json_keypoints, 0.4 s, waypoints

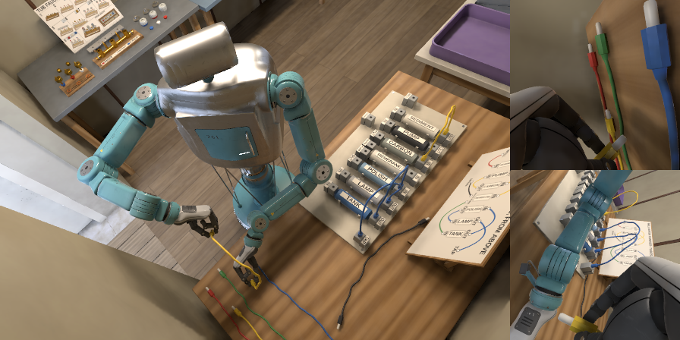R 472 -2 292, 42 24 -88, -48 88 2, 4, tips 16 33 124, 17 58 125, 6 45 63. L 582 87 54, 75 36 -56, -45 89 -4, 3, tips 17 -35 124, 15 -60 126, 7 -45 63. Base. Camera 704 328 1147, -45 -21 -87, -8 98 -20
{"right": {"points": [422.1, -30.8, 397.4, 477.7, -12.4, 292.0, 466.5, 8.4, 292.3], "thumb": [15.7, 33.0, 123.7], "index": [16.9, 58.1, 125.0], "middle": [6.3, 45.3, 62.6]}, "left": {"points": [492.4, 44.2, 121.0, 577.2, 97.0, 53.6, 587.4, 76.9, 54.5], "thumb": [17.0, -34.9, 124.4], "index": [15.5, -59.8, 125.8], "middle": [6.7, -45.1, 62.5]}, "base": [0.0, 0.0, 0.000]}

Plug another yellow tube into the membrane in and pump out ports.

{"right": {"points": [416.4, -29.3, 415.7, 469.9, -8.7, 309.8, 459.5, 8.4, 309.7], "thumb": [18.0, 48.9, 118.7], "index": [18.2, 44.1, 119.5], "middle": [6.3, 45.3, 62.4]}, "left": {"points": [494.6, 34.4, 96.5, 580.0, 86.2, 29.3, 589.1, 68.4, 30.0], "thumb": [18.0, -52.7, 118.3], "index": [18.6, -42.6, 119.3], "middle": [6.6, -45.1, 62.4]}}
